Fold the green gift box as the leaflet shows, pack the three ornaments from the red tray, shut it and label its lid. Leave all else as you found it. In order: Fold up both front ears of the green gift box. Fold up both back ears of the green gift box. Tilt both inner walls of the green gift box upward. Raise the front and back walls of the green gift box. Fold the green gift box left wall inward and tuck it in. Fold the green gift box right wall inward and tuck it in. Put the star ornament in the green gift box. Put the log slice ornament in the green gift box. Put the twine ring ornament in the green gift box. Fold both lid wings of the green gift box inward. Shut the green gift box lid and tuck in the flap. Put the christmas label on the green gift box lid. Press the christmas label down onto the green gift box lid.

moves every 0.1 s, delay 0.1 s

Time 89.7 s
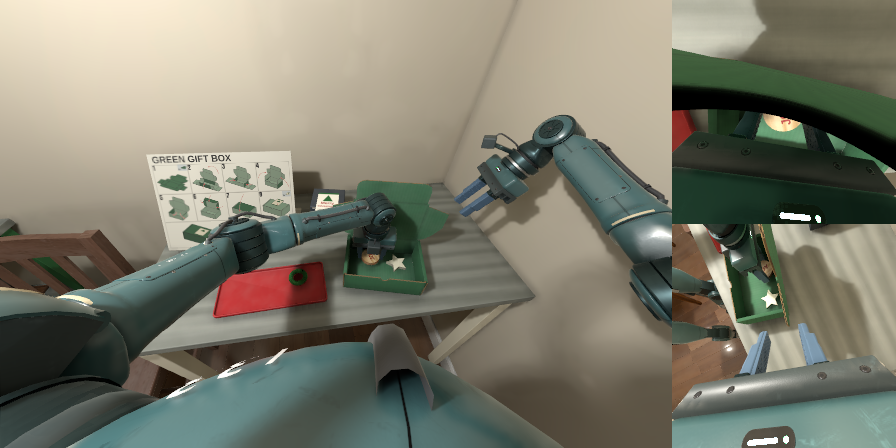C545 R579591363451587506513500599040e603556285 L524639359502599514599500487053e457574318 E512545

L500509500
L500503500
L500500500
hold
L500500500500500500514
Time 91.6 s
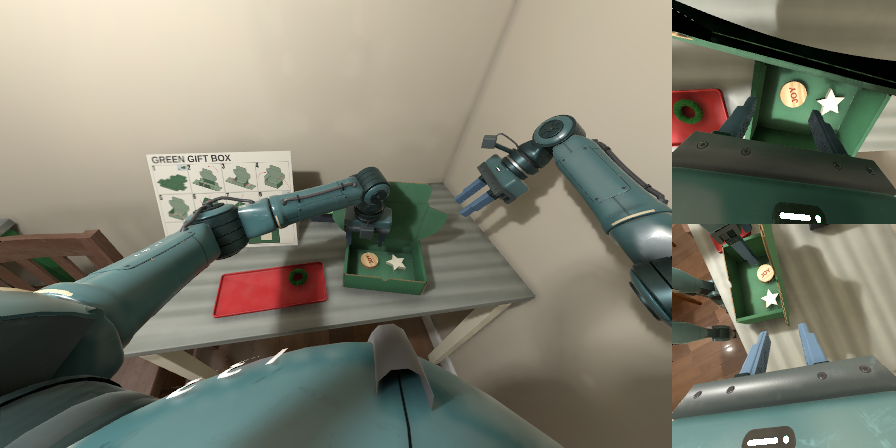C545 R579591363450587506513500599040e603556285 L516620357502599514599500488074e446569322 E512545

L448501490
L449501490
L449501489
L452501488500498500500e454495484
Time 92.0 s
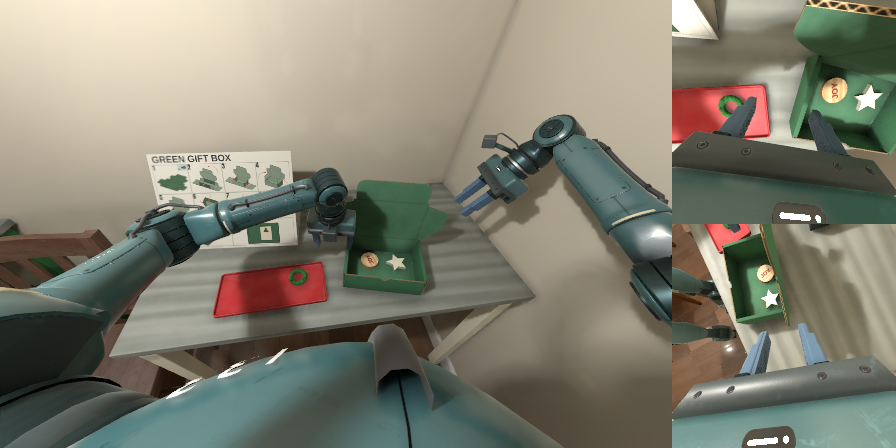C545 R579591363450587506513500599040e603556285 L494619353502599514599500488074e424570318 E512545

L460502486500491500500
L468504485499485501500
L473507485499483501500
L477511486499484500500
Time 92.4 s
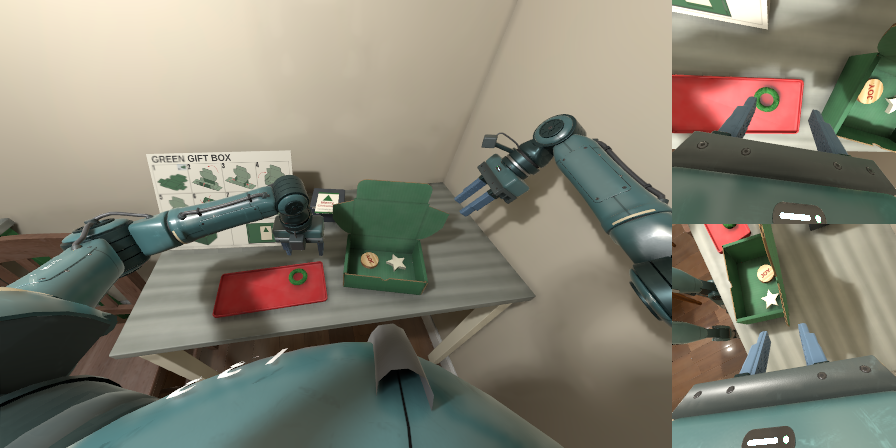C545 R579591363450587506513500599040e603556285 L476619347500599514600500500074e407569311 E512545

L486520490500490500500
L494525496500496500500
L498518499
hold
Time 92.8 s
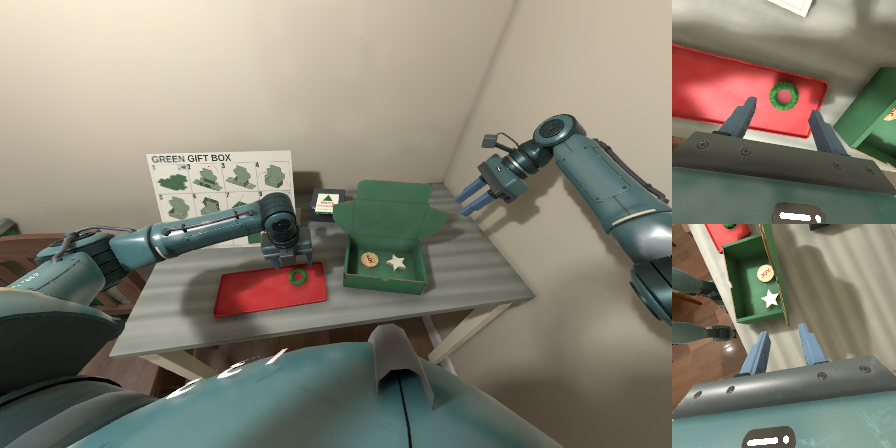C545 R579591363450587506513500599040e603556285 L469628343498599514599500515074e402572306 E512545

hold
hold
hold
L502511501500500500497
L503522502500500500496
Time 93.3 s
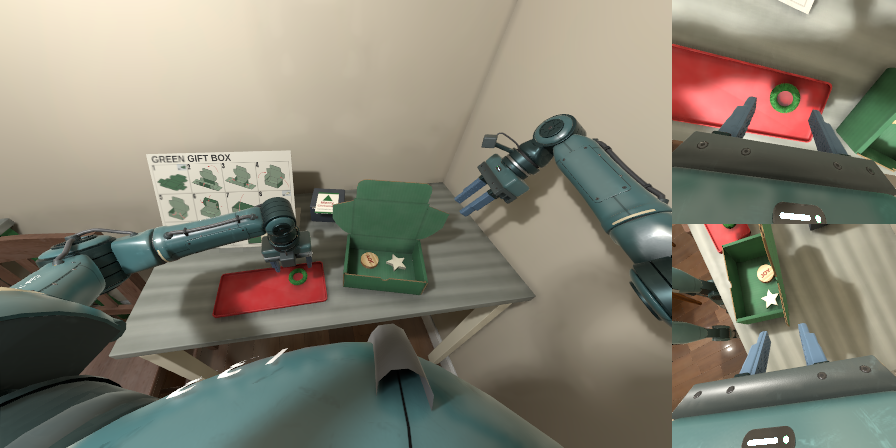C545 R579591363450587506513500599040e603556285 L469628343498599514599500515074e402572306 E512545

L502524502
L501521502
L501520501
L500516500
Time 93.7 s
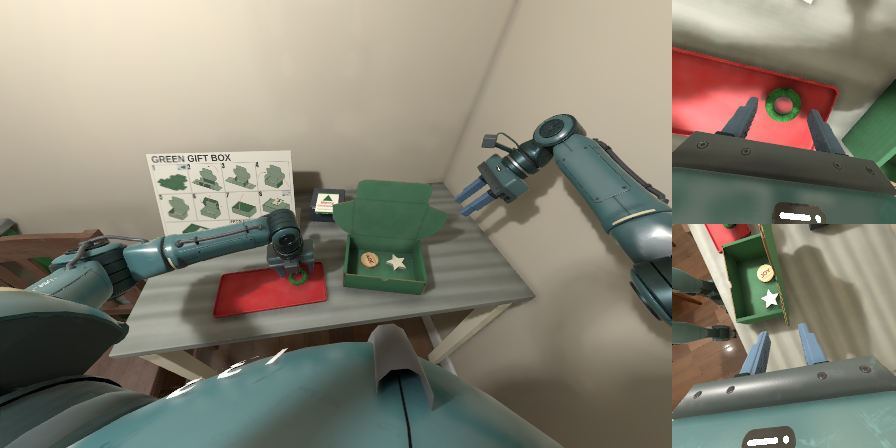C545 R579591363450587506513500599040e603556285 L470638343498599514599500515070e404576305 E512545

L500509500
hold
hold
L500499500500500500497
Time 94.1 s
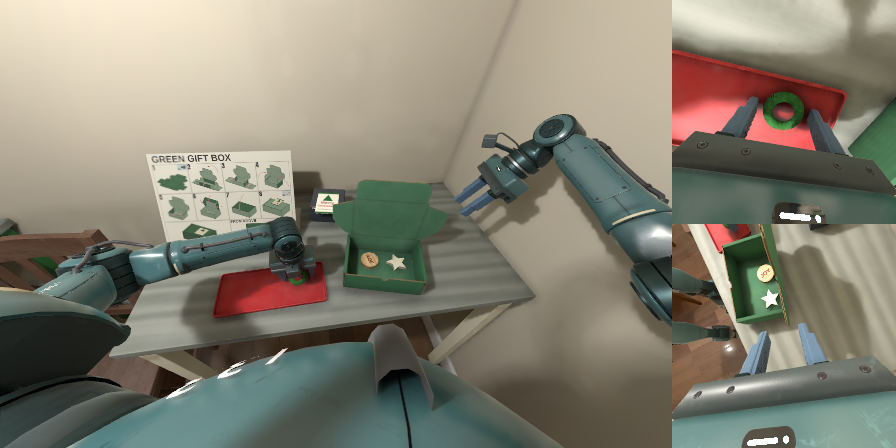C545 R579591363450587506513500599040e603556285 L470642344498599514599500515070e405577304 E512545

hold
L500500500500500500497
hold
L500500500500500500497
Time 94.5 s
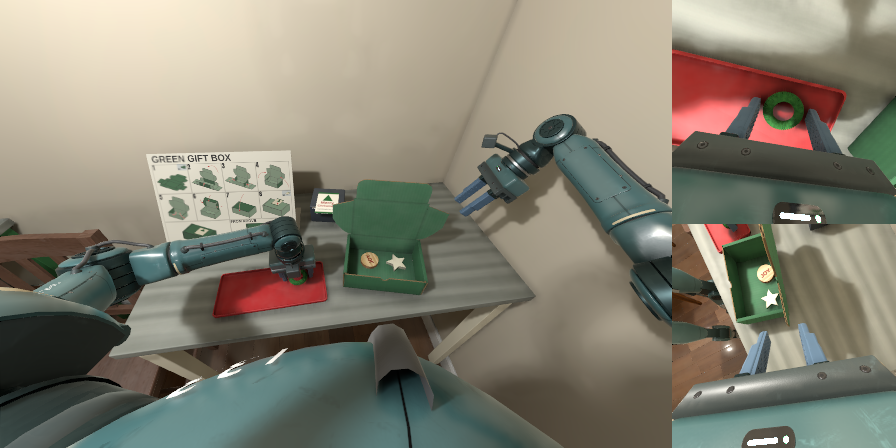C545 R579591363450587506513500599040e603556285 L470642344498599514599500515064e405577304 E512545

hold
L500500500500500500497
hold
L500500500500500500497
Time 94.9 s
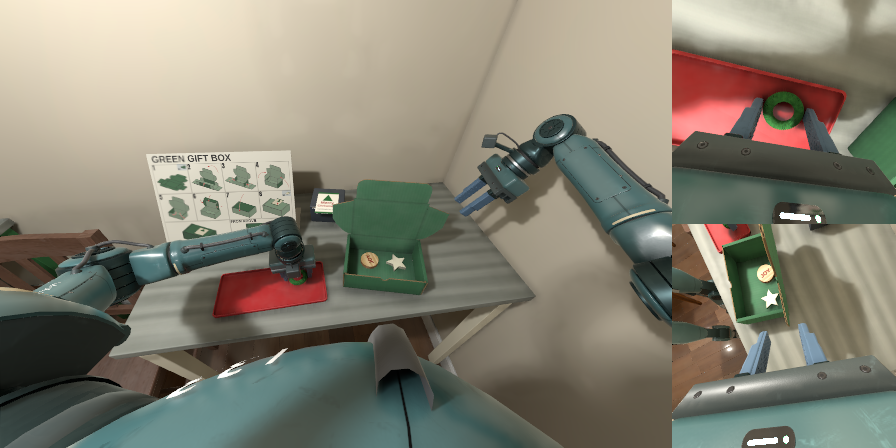C545 R579591363450587506513500599040e603556285 L470642344498599514599500515058e405577304 E512545

hold
L500500500500500500497
hold
hold
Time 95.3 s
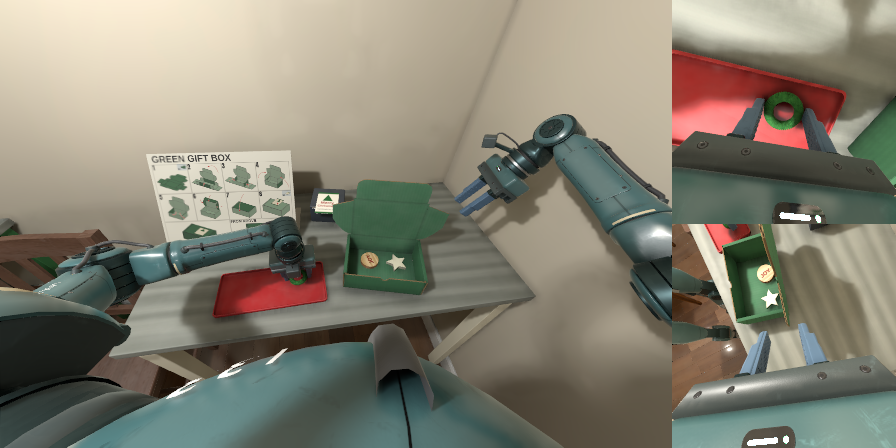C545 R579591363450587506513500599040e603556285 L470642344498599514599500515054e405577304 E512545

L500500500500500500497
hold
hold
L500500500500500500497
hold
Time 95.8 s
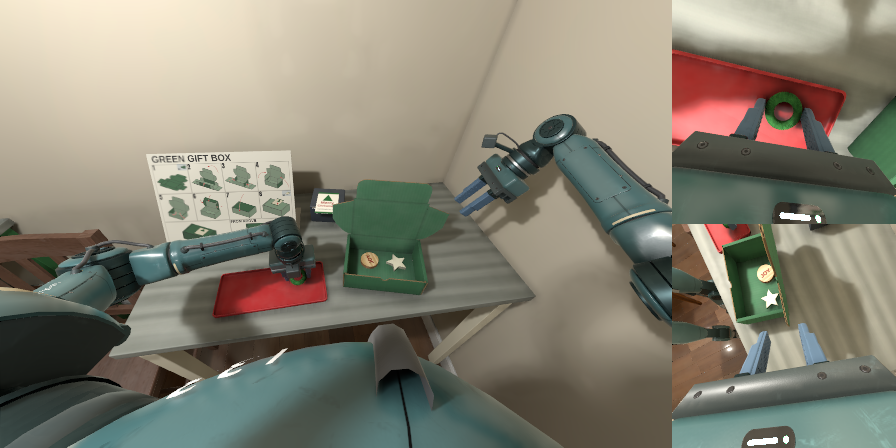C545 R579591363450587506513500599040e603556285 L470642344498599514599500515051e405577304 E512545

hold
L500483500500500500497e497491504
L500466500e495485507
L502454501
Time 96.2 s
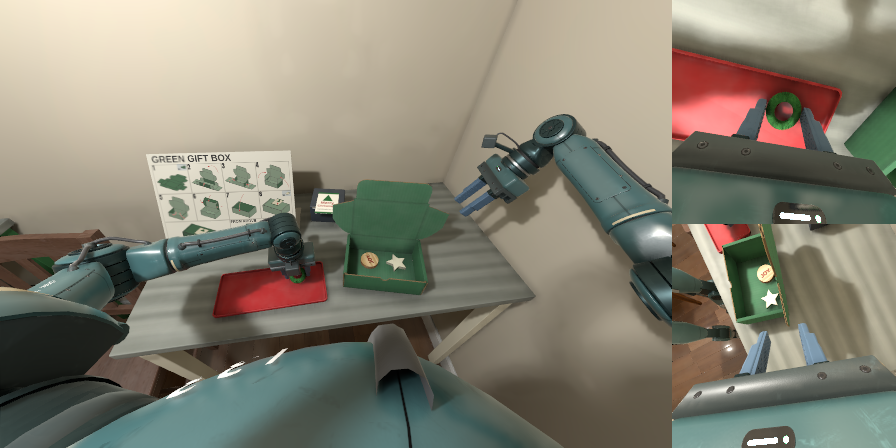C545 R579591363450587506513500599040e603556285 L471637344498599514599500515048e404576305 E512545

L505452503500501500500
L511464508500508500500
L518480511500515500500
L524492512500518500500
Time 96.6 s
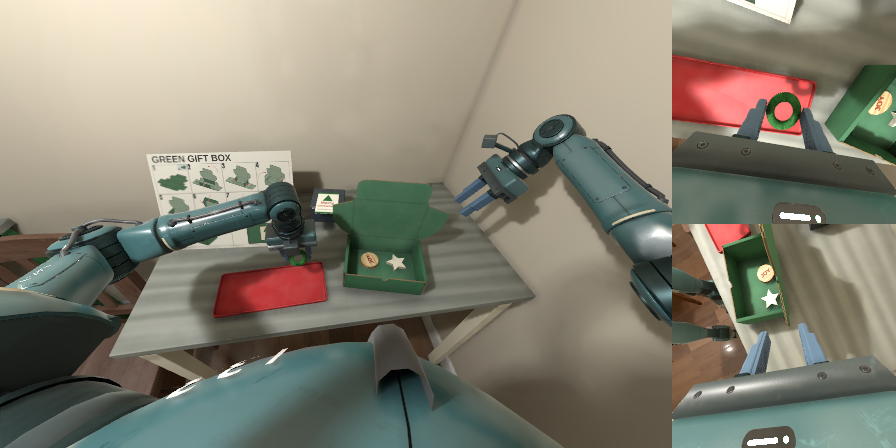C545 R579591363450587506513500599040e603556285 L474620346499599514600500507047e404570309 E512545

L529496512500517500500
L540498507500511500500
L550499501
L555500497
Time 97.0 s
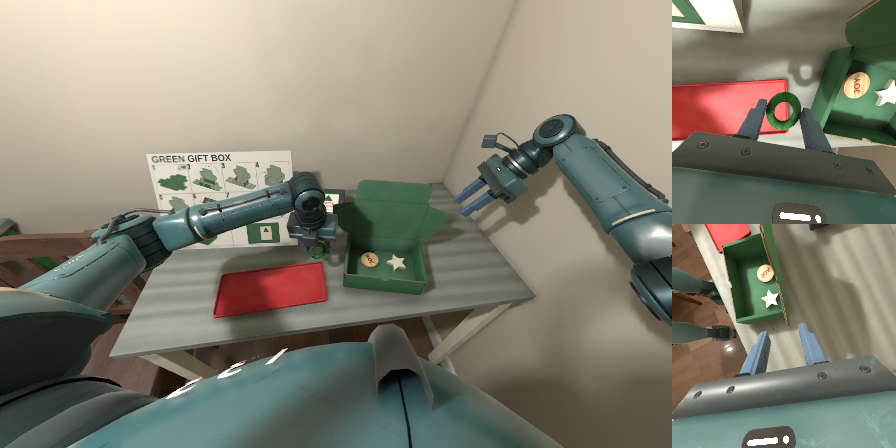C545 R579591363451587506513500599040e603556285 L492619350502599514599500487047e421571317 E512545

L554501495e549502512
L554501494e550499509
L554501494500500500500
L555503494
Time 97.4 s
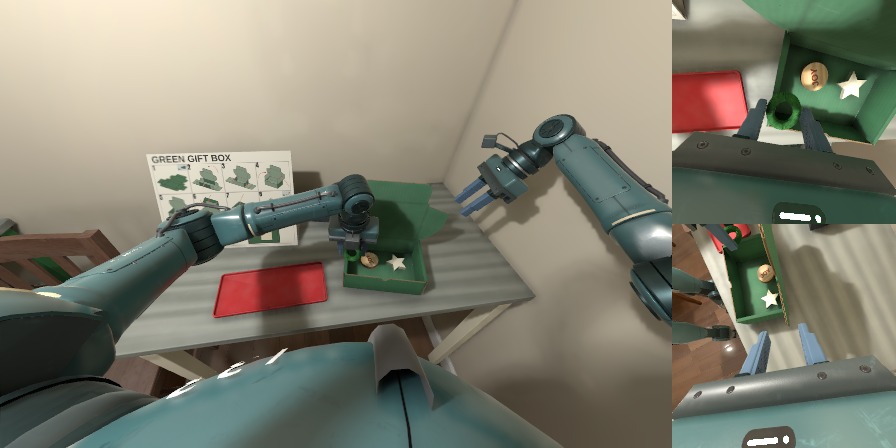C545 R579591363451587506513500599040e603556285 L512619348502599514599500487047e437571320 E512545

L552507495
L538523496
L522539498
L509545499
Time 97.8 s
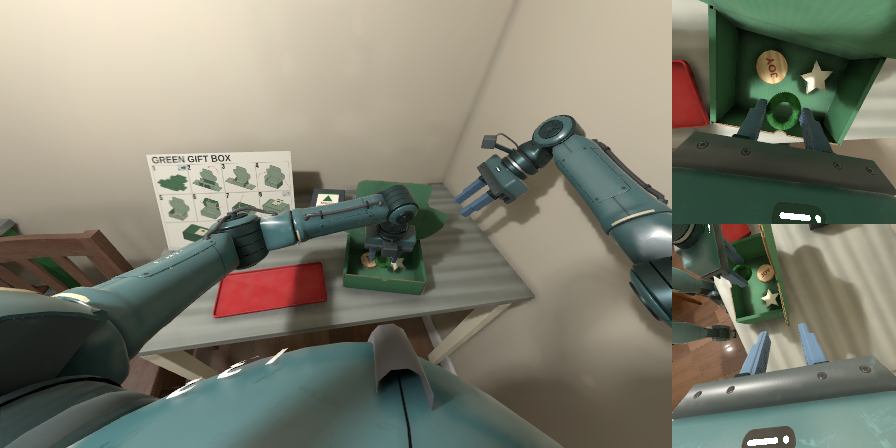C545 R579592363450587506513500599040e603556285 L531626346501599514599500487047e457572319 E512545

L502538500
L500529500e501508495
L499520500
L499509501
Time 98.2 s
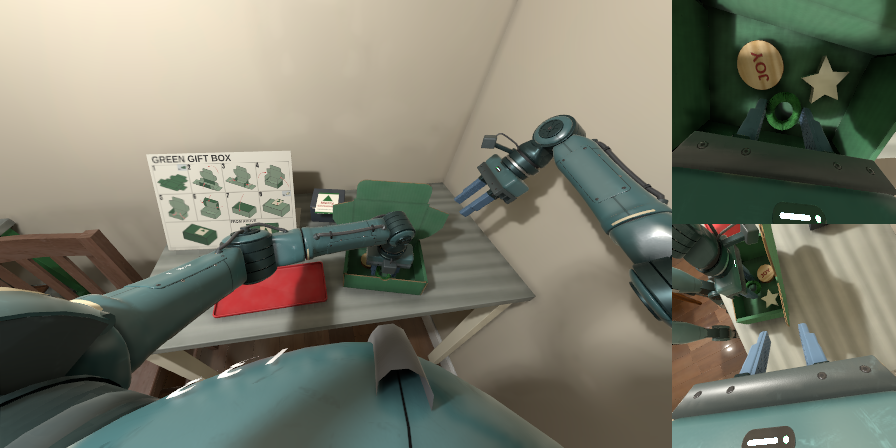C545 R579591363451587506513500599040e603556285 L533641345502599514599500487047e461577315 E512545

hold
L500500500
hold
L500500500500500500519
hold
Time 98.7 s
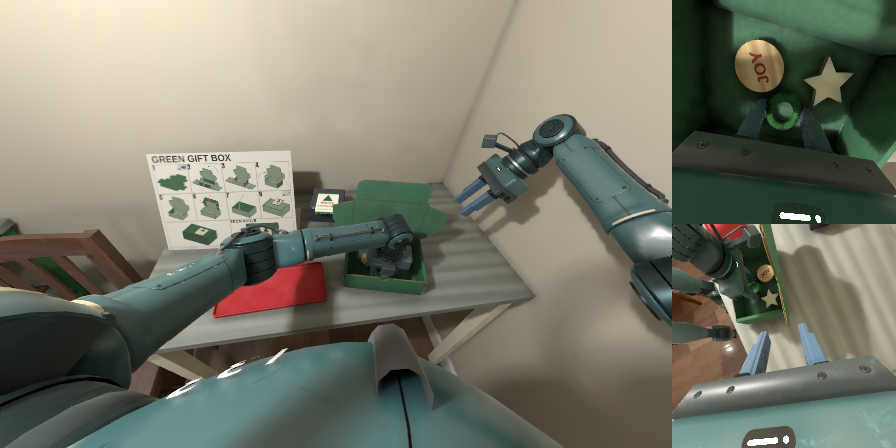C545 R579591363450587506513500599040e603556285 L533642346502599514599500487049e461578315 E512545

hold
hold
hold
hold
L500497500
